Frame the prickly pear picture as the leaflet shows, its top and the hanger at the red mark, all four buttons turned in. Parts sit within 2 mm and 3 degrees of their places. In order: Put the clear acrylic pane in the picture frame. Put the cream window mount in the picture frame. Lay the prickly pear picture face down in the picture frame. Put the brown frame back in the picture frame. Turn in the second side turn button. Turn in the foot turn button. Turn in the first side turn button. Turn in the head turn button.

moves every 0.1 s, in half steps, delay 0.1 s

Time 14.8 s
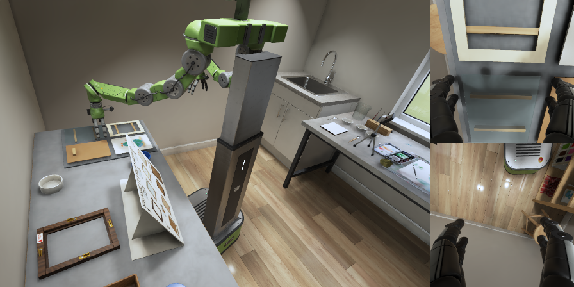C533 R493670678500600500431500427126t518426647i518574647m482574647r482426647e540622619 L357701553501600500549500413126t518588638i518413638m482413638r482587638e432627536

L496516498
L502514499
L502512499
L504510500
L503506501
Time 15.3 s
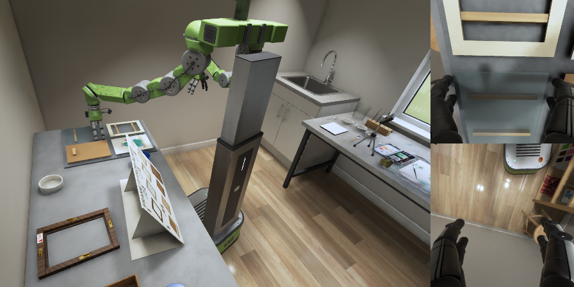C533 R493670678500600500431500427126t518426647i518574647m482574647r482426647e540622619 L355706553500600499549499413126t518589637i518412638m482412638r482588638e428625536

hold
hold
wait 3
Lt500494504i500505504m500505504r500495504
Lt500488508i500511507m500511507r500489507
Lt500491506i500509506m500509506r500491506
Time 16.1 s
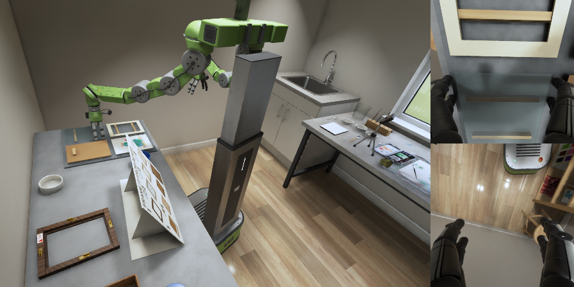C533 R493670678500600500431500427126t518426647i518574647m482574647r482426647e540622619 L355707553500600500549500413126t518587638i518412638m482412638r482588638e428625537

Lt500493503i500513505m500512505r500488505
Lt500484505i500527508m500527508r500473508
Lt500473507i500543509m500543509r500457509
Lt500473507i500542509m500542509r500457509
hold
Li500542509
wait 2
R502494499e498496501 L504498500e498490501
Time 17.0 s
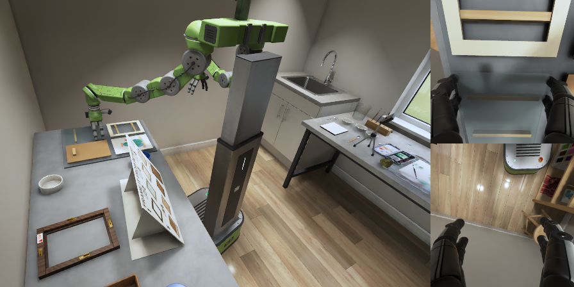C533 R493670678500600500431500427126t518426647i518574647m482574647r482426647e540622619 L355706553500600500549500413126t518580642i518419642m482420642r482581642e428625537

R502480499e498482501 L504486500e500480500
R502466499e498470504 L503468498e500472500
R503460498e498466504 L503456498e500470500
R504462500e498468504 L503458498e500468500
R504472500e498472504 L504468500e497466502
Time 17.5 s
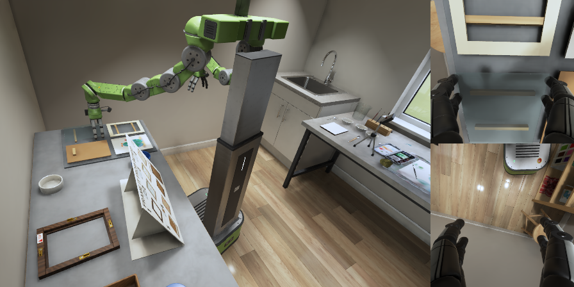C533 R493664678500600500431500427126t518426647i518574647m482574647r482426647e540617619 L355701553500600500549499413126t518580642i518419642m482420642r482581642e429621536

R503486501e498480504 Le495466503
hold
hold
hold
hold
